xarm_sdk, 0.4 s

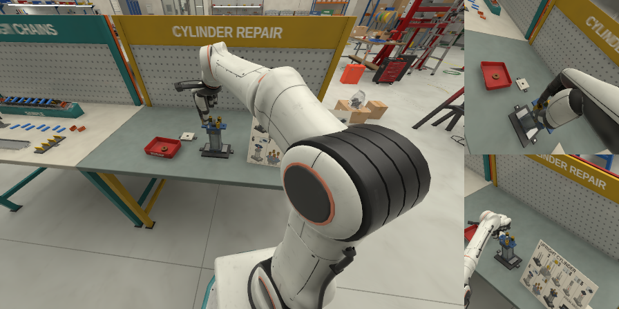R 644 172 231, 6 1 -100, 96 28 6, 4, tips 22 48 176, 24 82 178, 9 63 89, -14 60 80, -31 59 73. Base. Camera 23 144 589, 72 -11 -69, -16 -99 0
arm.set_servo_cartesian([644.0, 172.3, 230.7, 176.6, 0.1, 106.0])
arm.set_gripper_position(22)
arm.move_thumb(21.8, 47.8, 176.1)
arm.move_index(23.7, 81.8, 177.6)
arm.move_middle(9.4, 63.4, 88.8)
arm.move_ring(-14.4, 59.8, 80.0)
arm.move_little(-30.9, 59.1, 72.5)
base.move(0.0, 0.0, 0.0)

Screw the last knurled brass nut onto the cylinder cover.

arm.set_servo_cartesian([663.1, 157.4, 240.5, 176.3, -0.1, 114.0])
arm.set_gripper_position(0)
arm.move_thumb(23.0, 64.5, 171.1)
arm.move_index(25.9, 65.1, 171.6)
arm.move_middle(9.3, 63.4, 88.5)
arm.move_ring(-14.7, 60.3, 79.5)
arm.move_little(-30.3, 59.0, 72.5)
